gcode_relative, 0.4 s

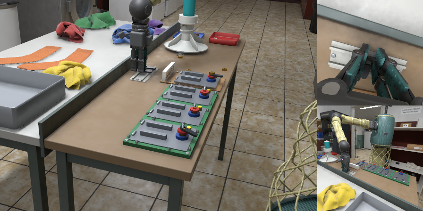R 705 -490 31, -1 0 -100, -58 -82 0, 18. Camera 1073 864 515, -29 -86 -42, -95 30 5

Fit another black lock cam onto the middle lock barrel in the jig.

G91 G1 X-3.1 Y25.2 Z49.2 A0.0 B0.0 C0.0 S0.0
